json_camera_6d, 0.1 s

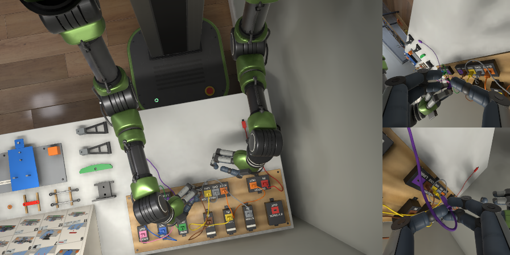R 16 218 1275, 63 -27 73, 22 -84 -50, 0, tips 0 -6 128, 12 11 132, -12 0 128. L 83 122 1250, -72 19 67, 64 57 52, 14, tips 0 16 130, 12 -15 130, -12 -15 130. Base. Camera 1401, 0 -8 -100
{"right": {"position": [0.016, 0.218, 1.275], "rotation": [-0.741, -0.481, 0.468, 0.224, -0.835, -0.502], "gripper": 0.000, "thumb": [0.000, -0.006, 0.128], "index": [0.012, 0.011, 0.132], "middle": [-0.012, 0.000, 0.128]}, "left": {"position": [0.083, 0.122, 1.250], "rotation": [0.285, -0.803, 0.524, 0.638, 0.567, 0.521], "gripper": 0.014, "thumb": [0.000, 0.016, 0.130], "index": [0.012, -0.015, 0.130], "middle": [-0.012, -0.015, 0.130]}, "base": [0.000, 0.000, 0.000]}

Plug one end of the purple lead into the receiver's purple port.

{"right": {"position": [0.008, 0.232, 1.285], "rotation": [-0.806, -0.363, 0.468, 0.185, -0.905, -0.383], "gripper": 0.000, "thumb": [0.000, 0.006, 0.120], "index": [0.012, -0.004, 0.124], "middle": [-0.012, -0.004, 0.125]}, "left": {"position": [0.080, 0.129, 1.247], "rotation": [0.192, -0.877, 0.441, 0.558, 0.467, 0.686], "gripper": 0.014, "thumb": [0.000, 0.016, 0.130], "index": [0.012, -0.015, 0.130], "middle": [-0.012, -0.015, 0.131]}, "base": [0.000, 0.000, 0.000]}
